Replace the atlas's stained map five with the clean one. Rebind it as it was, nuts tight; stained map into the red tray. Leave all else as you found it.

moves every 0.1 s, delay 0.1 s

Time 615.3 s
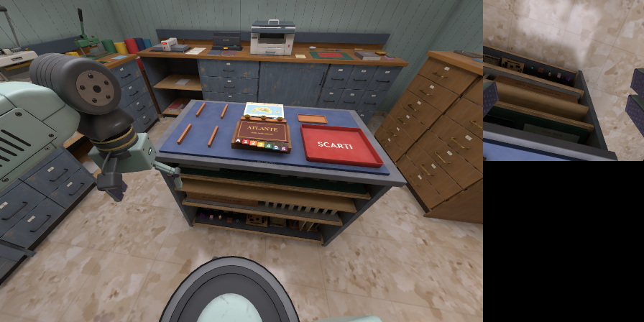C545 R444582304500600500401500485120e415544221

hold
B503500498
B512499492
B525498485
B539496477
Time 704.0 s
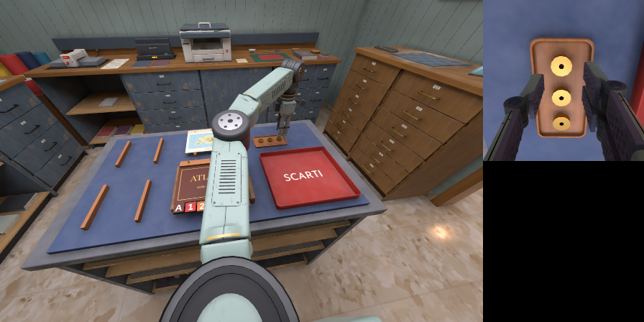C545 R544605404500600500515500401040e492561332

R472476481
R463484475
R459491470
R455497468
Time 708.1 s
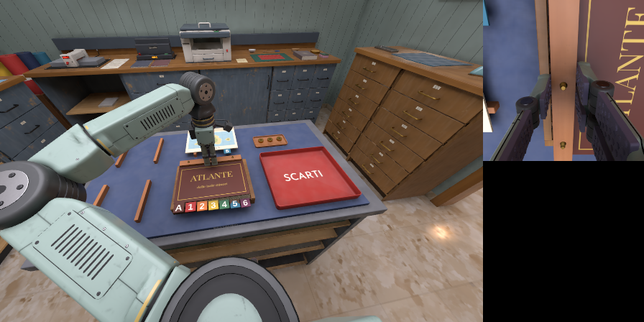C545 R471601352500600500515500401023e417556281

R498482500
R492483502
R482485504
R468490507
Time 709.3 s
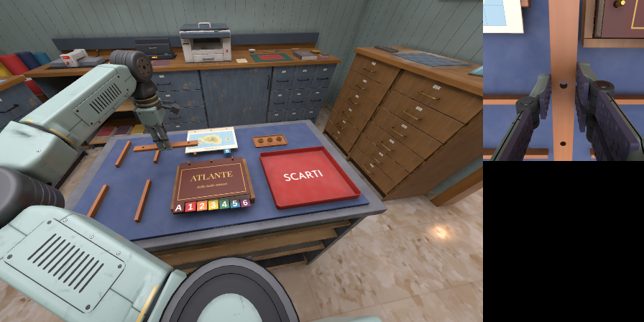C545 R427591362501600500515499401023e416551275

R445501512
R444500513
R445502513
R450510512
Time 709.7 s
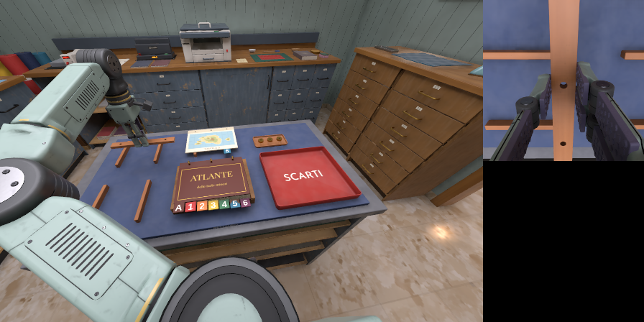C545 R404591367501600500515499401023e417553280

R457520510
R473532507
R487539504
R496540502
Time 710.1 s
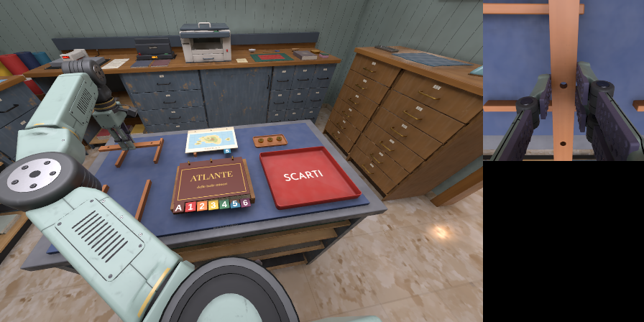C545 R389601371500600500515500401023e420557288

R499533501
R501523500
R501514500
R501506500
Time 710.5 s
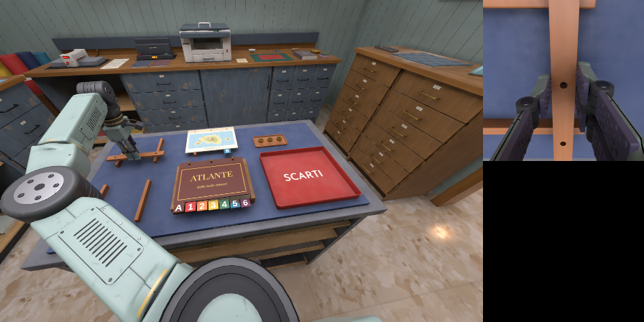C545 R389613371500600500515500401023e417564286

hold
hold
R500501501
hold
hold
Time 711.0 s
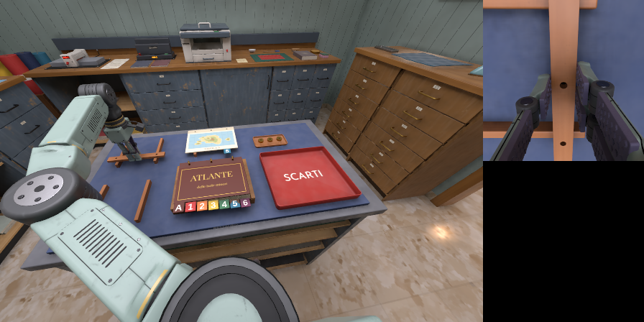C545 R389614371500600500515500401023e417565286

R500501500500500500517
hold
hold
hold
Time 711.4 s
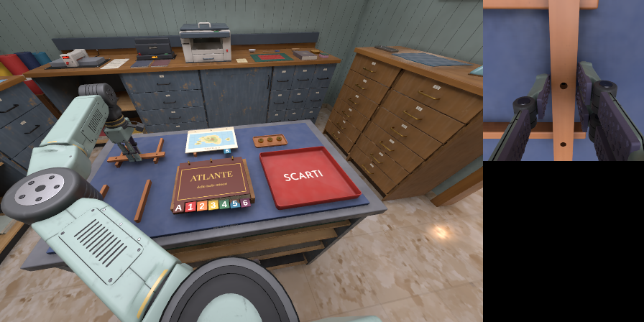C545 R389614371500600500515500401031e417565286

hold
hold
R500498500
R500490500
R501481500500499500500
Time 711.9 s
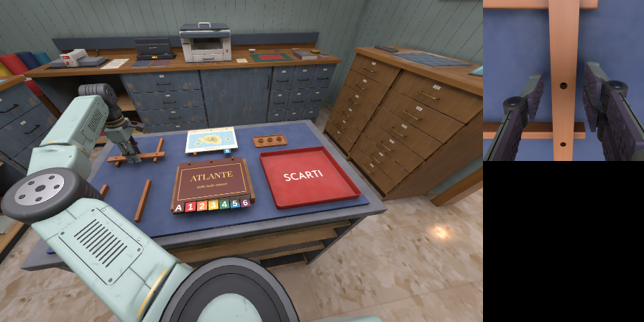C545 R389614371500600500515500401040e417565286

R502473498500493500497
R504469496500487500500
R507469492500482500500
R513470487500479500500
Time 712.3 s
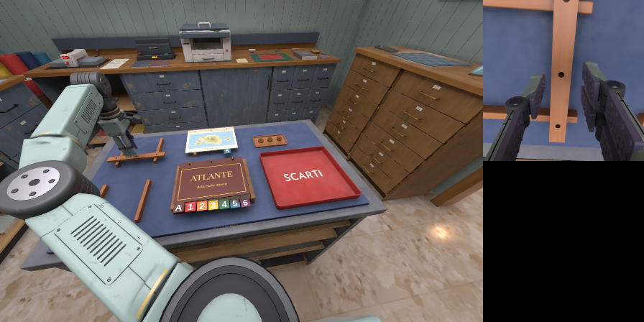C545 R390604370500600500524500403037e418560286

R521475478500478500500
R528482470500479500500
R534490464500479499500
R537496461499479499500
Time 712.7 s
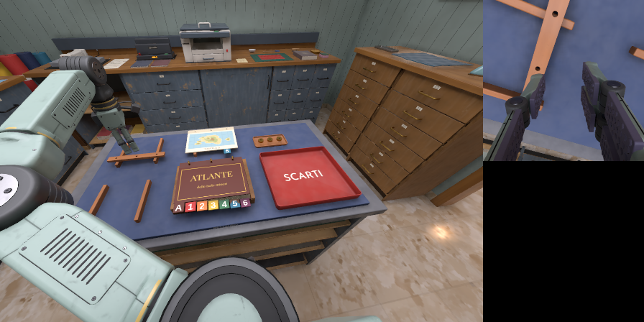C545 R398594362499600501552501414037e415554275

R538499461499479499500
R539500460499478499500
R538500460500478499500
R538500460500478499500
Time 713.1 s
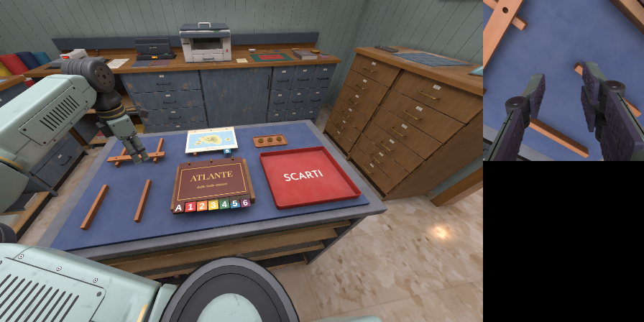C545 R413593346499600500575501434037e411550257

R539500460500478499500
R539500460499478499500
R539500461499479499500
R539500461499479499500
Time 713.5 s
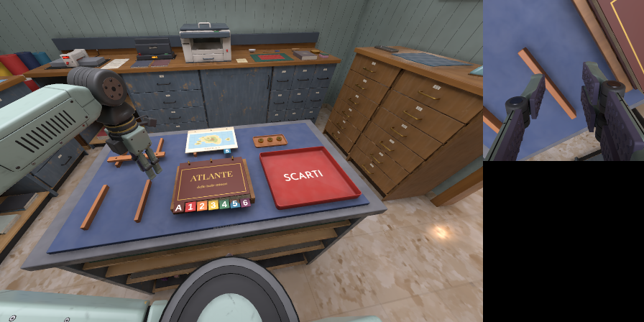C545 R428593330499600501592501460037e412546242

R539501460500478499500e505497470
R537502462500479499500e501506473
R534505465500479498500
R529508471499479499500
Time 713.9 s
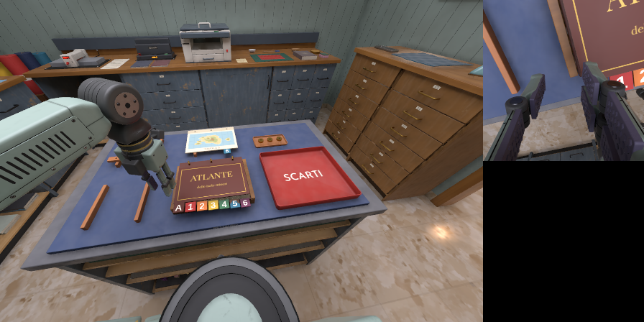C545 R444593313499600501599501489037e414544229

R521512480499483499500
R512515488499489499500e499506494
R504511496500494499500e495512499
R501505499500498499500
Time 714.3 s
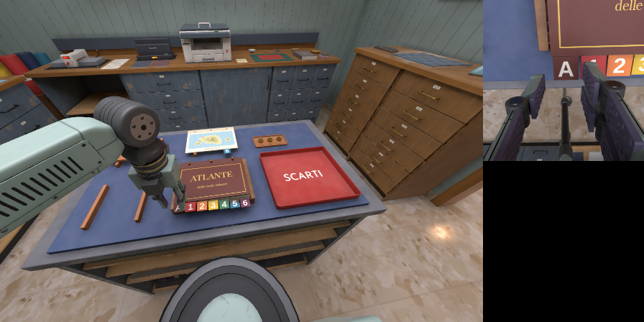C545 R453598304499600500599501513037e415543223

hold
hold
R500506500
R501513500
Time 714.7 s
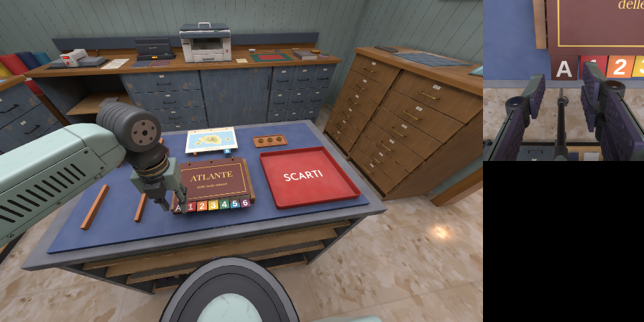C545 R453599304500600500599500515037e414545223

R501514500
R501511500
R500506500
hold
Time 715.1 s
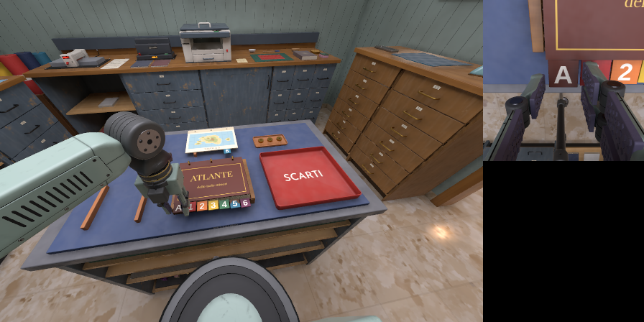C545 R453604304500600500599500515037e414547223

hold
R500501500500500500483
hold
hold
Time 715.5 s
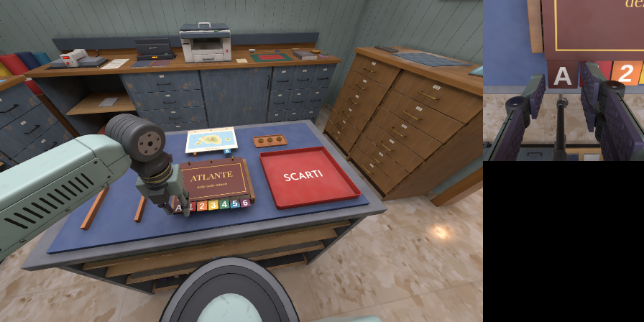C545 R454604304500600500599500515036e414547223

hold
hold
hold
hold
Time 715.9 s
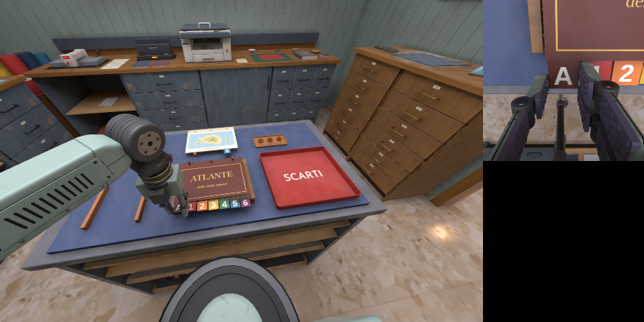C545 R453604304500600500599500515030e414547223

hold
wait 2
R500496500
R500492500
R500488500
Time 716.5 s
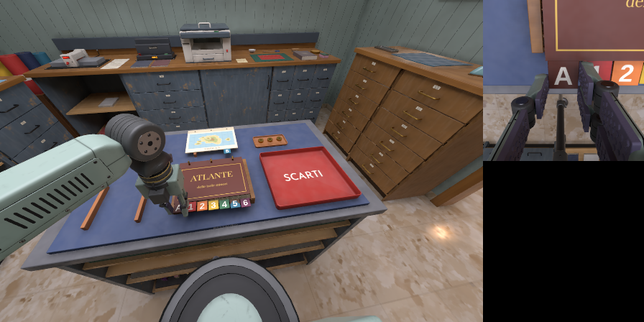C545 R453604304500600500599500515029e414547223

R500487500
R500487500
R500487500
R500488500
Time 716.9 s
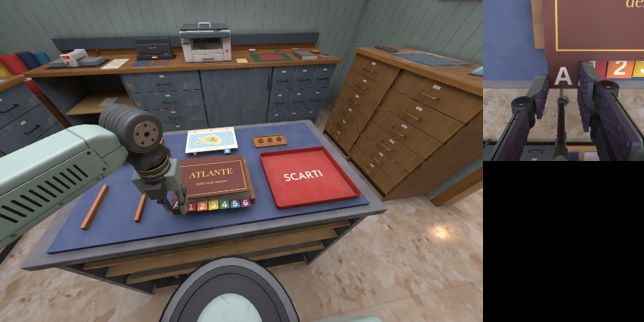C545 R454599304500600500599500515029e415545223

R500489500
R500492500
R500497500
hold
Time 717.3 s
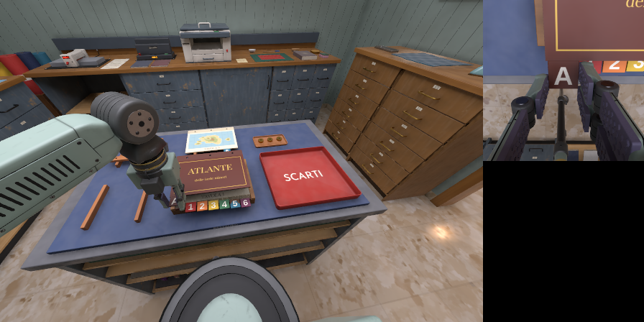C545 R453595304500600500599500515029e415543223

hold
R489497498
R477495495
R463495492
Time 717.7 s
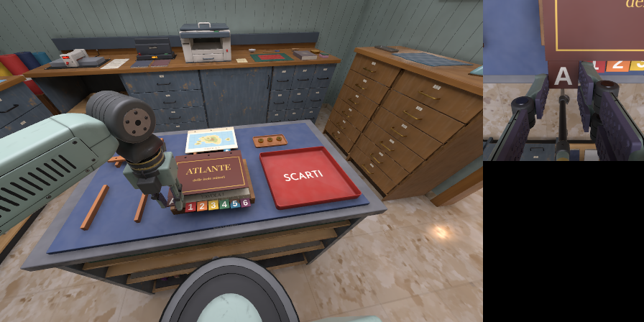C545 R451594303500600500599500514029e415544222

R454498490
R448499490
R447500489
R446500489e503511483
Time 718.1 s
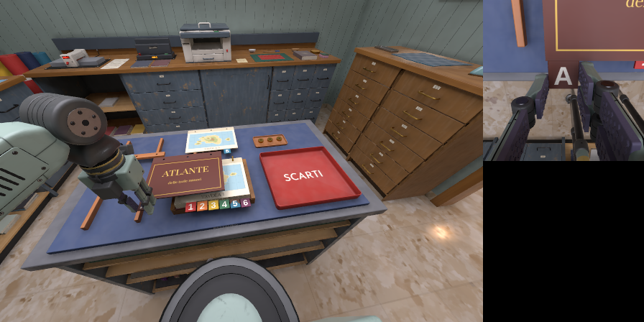C545 R432593300501600500599500515029e415550214

R445500488e509496483
R446499489e508493487
R446499488e504499492
R445500489501500500500
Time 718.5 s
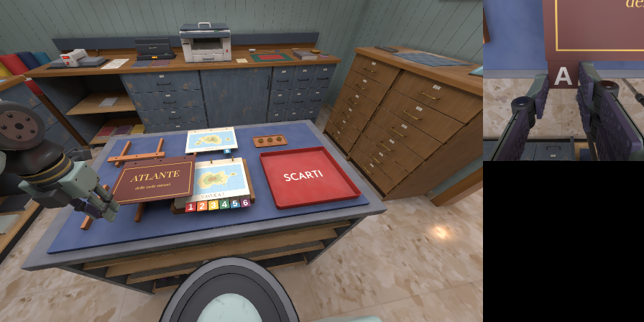C545 R410593295500600500599500514029e418551208

R446501489
R449506490
R454514491
R468527494
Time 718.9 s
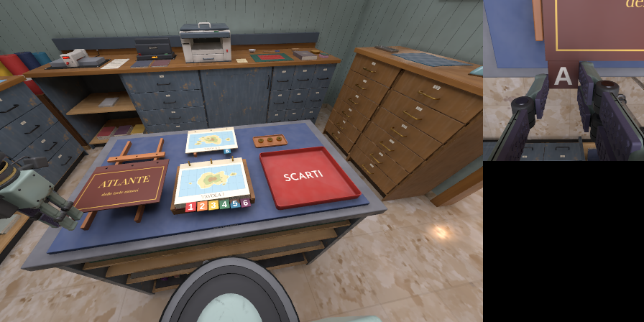C545 R388595291501600500599499515029e417554207

R481537497
R493539500
R499534500
R501524500
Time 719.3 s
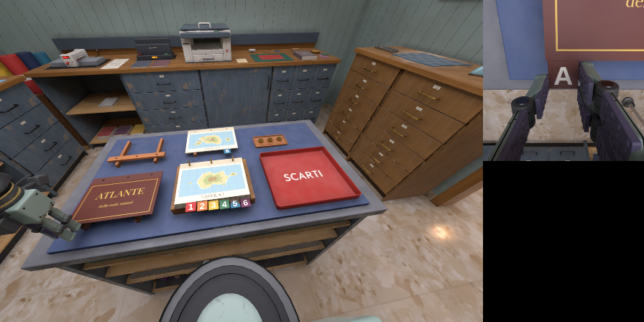C545 R381609289500600500599500515029e415561207

R501515500
R500506500
R500502500
hold
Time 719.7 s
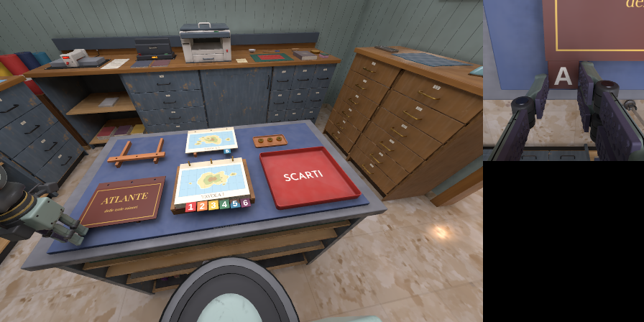C545 R381615289500600500599500514029e415565206

hold
R500501500500500500510
R500501500500500500508
hold
hold
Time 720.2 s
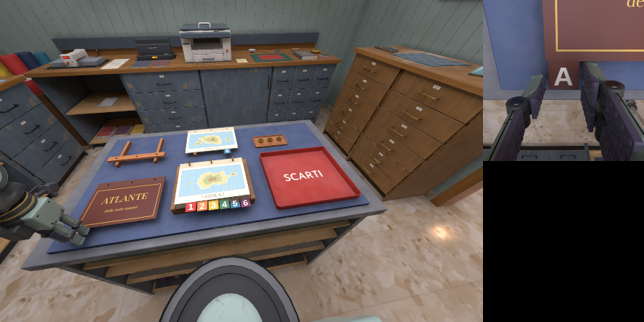C545 R381615289500600500599500514038e415565206

R500494500
R500484501
R503475501
R507470501
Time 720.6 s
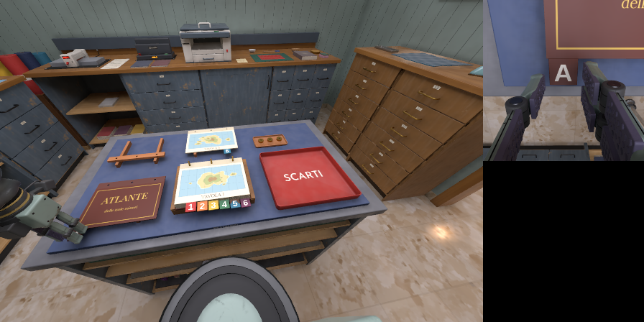C545 R381611289500600500599500514038e415563206

R515469503
R525472505
R537480508
R547488510
